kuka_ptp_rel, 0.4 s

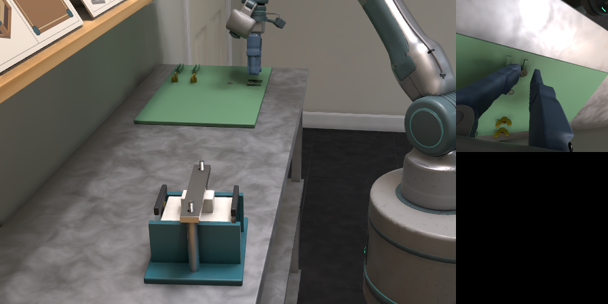R joints 28 37 71 10 82 -48, 581 -250 59, -8 24 -97, -29 92 25, 22. Torso joints 16. Base. Camera -118 1296 574, 41 -81 -41, -90 -44 -2

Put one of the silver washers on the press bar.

PTP_REL {A1 -0.32, A2 0.75, A3 0.03, A4 0.11, A5 -0.73, A6 0.17}
GRIP(18.1)
